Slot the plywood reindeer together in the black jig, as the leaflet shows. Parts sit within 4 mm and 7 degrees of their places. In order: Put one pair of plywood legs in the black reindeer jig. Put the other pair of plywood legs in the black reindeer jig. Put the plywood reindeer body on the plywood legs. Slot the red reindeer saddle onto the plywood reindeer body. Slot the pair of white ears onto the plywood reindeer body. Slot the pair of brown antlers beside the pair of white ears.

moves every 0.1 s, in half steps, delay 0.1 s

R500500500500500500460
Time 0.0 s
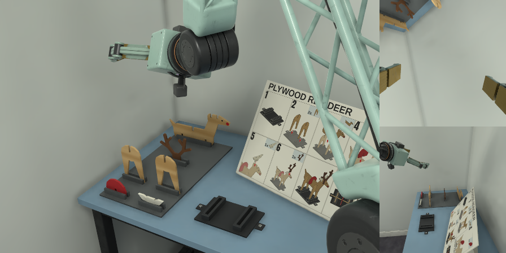C529 R470606533459536584411462473176e518462432

R502506500497500505460
R502514502491502512460
R503528505480504524500
R503540505472506535460
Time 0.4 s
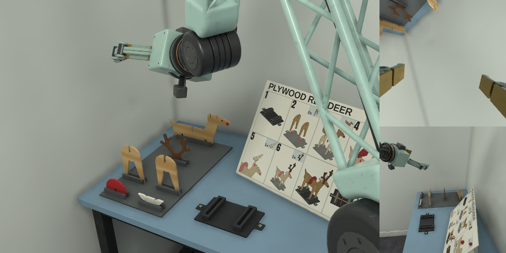C529 R470610533457538582415452478151e519464435

R507546506467508540460
R505548507467506540460
R505548505465508539460
R507550506461508538460
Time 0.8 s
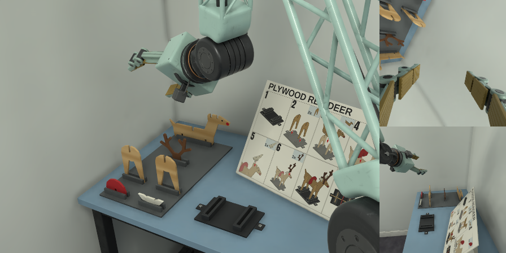C529 R472620534449543575434425499093e523469444

R505548505461508538460
R507548506461510536460
R505552507460510534470
R507550506458510534500
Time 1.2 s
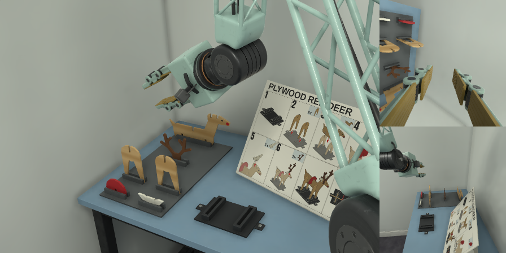C529 R473631536442549565458413527035e529475453

R507550508458512534500
R507550506456512531500
R505550505455512529500
R507552508455514527500
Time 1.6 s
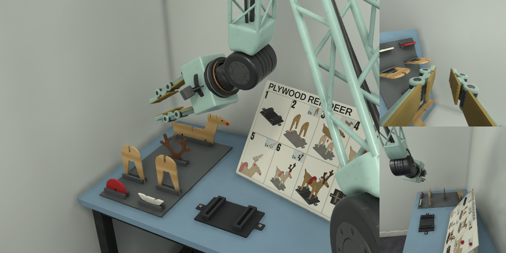C529 R474642537435553554483420558034e534483462

R507554508454514525500
R507554506452516524500
R508550508452516522500
R505554507453516518500
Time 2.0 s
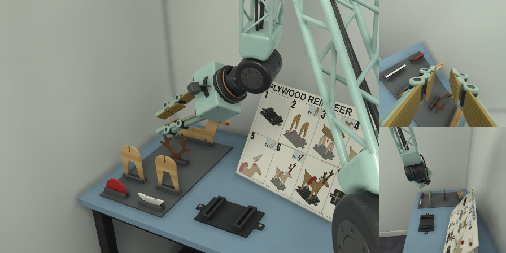C529 R475654539431558542505445583034e538491471

R507554508453516516500
R507552506454516514500
R507552506455518510500
R505552505455518508500
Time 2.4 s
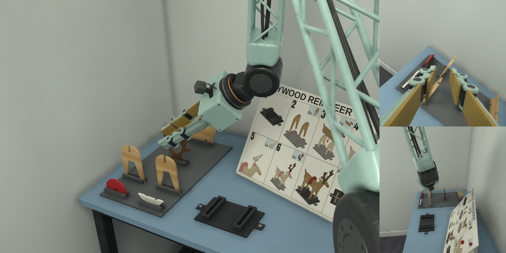C529 R476664540428562531519474595034e541498476

R505544505464516506500
R505532505473512502500
R502518500484506500500
hold
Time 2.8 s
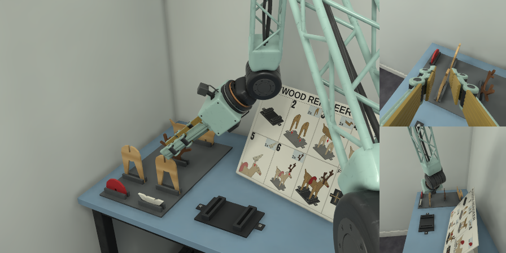C529 R477673541428566521529500596034e542506482

hold
R500498500
hold
R498504502500506500500
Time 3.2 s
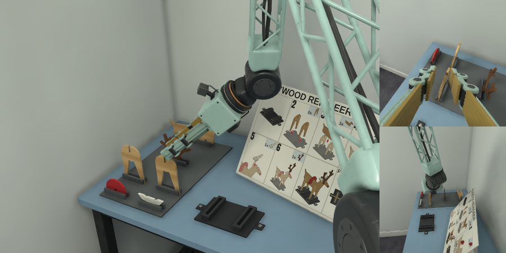C529 R477673541428566522529500596034e542506482

R495508503500510500500
R493518505500518500500
R490528508502526498500
R485538511502530498500
